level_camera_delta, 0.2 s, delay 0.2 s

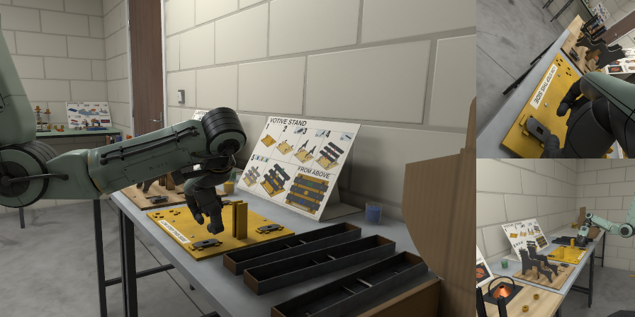R -64 291 735, 18 98 11, -51 -1 86, 21, tips 22 28 129, 23 84 130, 8 53 89, -14 49 79. Base. Camera 329, 0 18 98, 100 -1 0

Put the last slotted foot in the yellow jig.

R500489500500500500501t500500500i500500500m500500500r500500500 B500500500
